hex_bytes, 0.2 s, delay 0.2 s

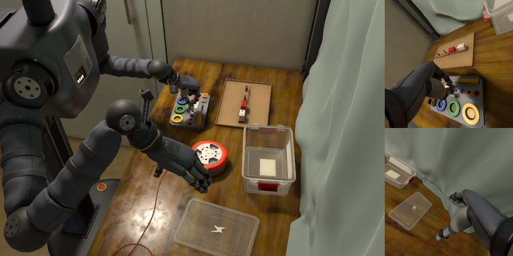R -52 740 561, 0 100 0, 98 0 -19, 96, tips 15 -12 123, 21 106 124, 4 106 125, -13 107 122, -28 104 102. L -37 1038 1155, 6 100 2, -93 6 -37, 0, tips 15 -37 124, 16 -57 125, 7 -45 62, -10 -42 56, -22 -42 51. Base. Camera 1123, -3 72 70, 100 4 0

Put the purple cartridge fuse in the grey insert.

800800800800800800000800800800800800800800800800800800800800800800800800800800800800FFF800800800800800800800800800800800800800800800800800800
